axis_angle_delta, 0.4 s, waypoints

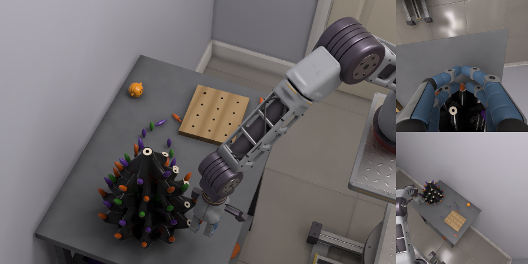R 698 474 97, 9 -2 -100, 11 99 -1, 0, tips 18 -7 146, 18 5 147, -18 13 146, -18 -12 146. Camera 486 1271 1545, 18 -58 -79, -93 -35 4

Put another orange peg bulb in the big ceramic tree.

position: 0.9 -0.1 0.2; thumb: 0.0 0.2 -0.1; index: 0.0 -0.4 -0.2; middle: 0.0 -0.4 -0.1; ring: 0.0 0.3 -0.1
